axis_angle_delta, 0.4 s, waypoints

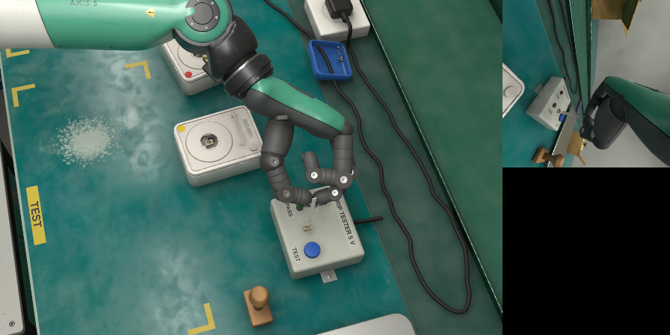R 741 -352 869, -16 -86 -49, 98 -19 1, 0, tips 24 47 134, 28 67 135, 9 55 85. Camera 549 -668 1656, 15 44 -89, 96 -27 3

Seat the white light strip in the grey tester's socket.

position: 0.0 0.0 -0.4; rotation: 0.11 0.39 -0.91 5.2; gripper: 0.0; thumb: 0.0 0.3 -0.1; index: 0.0 -0.2 -0.1; middle: 0.0 -0.1 0.0
